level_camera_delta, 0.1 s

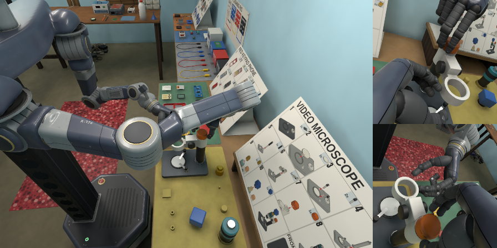R 60 541 500, 0 100 1, -78 -1 62, 47, tips 15 16 124, 24 77 126, 6 78 125, -10 40 66, -22 39 59. L -55 597 533, 15 50 -85, -99 0 -17, 30, tips 15 -24 124, 24 -70 126, 6 -69 125, -10 -40 66, -22 -39 60. Base. Camera 739, 0 71 71, 100 -1 0

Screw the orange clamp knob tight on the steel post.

R500500498499500500499t500500500i500500500m500500500r500500500l500500500 L500500499500500500501t500500500m500500500r500500500l500500500 B500500500
